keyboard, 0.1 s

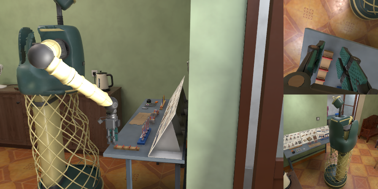R -195 621 1372, 0 100 1, 21 -1 98, 39. Base. Camera 675, -1 24 97, 100 2 0

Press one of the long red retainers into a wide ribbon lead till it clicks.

> d1 f6 s1
